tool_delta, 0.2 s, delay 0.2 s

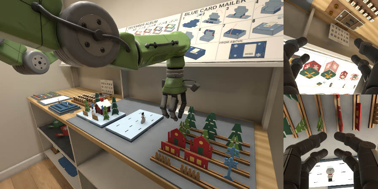R 114 222 469, -1 100 0, -71 0 -70, 12, tips 19 -14 147, 18 14 146, -18 14 147, -18 -14 147. L -358 3 950, 16 77 62, -99 12 11, 85, tips 18 50 147, 18 -51 146, -18 -51 146, -18 51 146. Base. Camera 348, -1 27 96, 100 5 0

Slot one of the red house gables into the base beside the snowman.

R516502500500501486499i500501499m500500500r500500500 L500500500500500500499t500499500i500500500m500500500r500500500
